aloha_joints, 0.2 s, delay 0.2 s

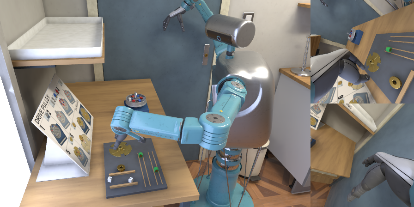R joints 157 68 -93 101 -80 103 -146, 417 -365 383, 0 0 -100, 100 0 0, 96, tips 15 -12 123, 21 106 124, 4 106 125. L joints 117 81 -105 83 129 -69 -94, 507 454 98, 35 4 -94, -14 99 -1, 11, tips 15 -29 125, 15 -65 126, 7 -44 75. Torso joints 244. Base. Camera 215 1153 694, 17 -86 -48, -98 -21 2
[2.041, 1.409, -1.837, 1.452, 2.250, -1.197, -1.632, 0.11, 0.015, -0.029, 0.125, 0.015, -0.065, 0.126, 0.007, -0.044, 0.075, 2.740, 1.182, -1.623, 1.760, -1.391, 1.804, -2.545, 1.00, 0.015, -0.012, 0.123, 0.021, 0.106, 0.124, 0.004, 0.106, 0.125, 0.244, 0.000, 0.000, 0.000]

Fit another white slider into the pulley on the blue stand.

[1.936, 1.372, -1.837, 1.034, 2.401, -1.413, -2.127, 0.11, 0.015, -0.029, 0.124, 0.015, -0.064, 0.126, 0.007, -0.044, 0.075, 2.740, 1.181, -1.623, 1.759, -1.391, 1.804, -2.546, 1.00, 0.015, -0.012, 0.123, 0.021, 0.106, 0.124, 0.004, 0.106, 0.125, 0.244, 0.000, 0.000, 0.000]
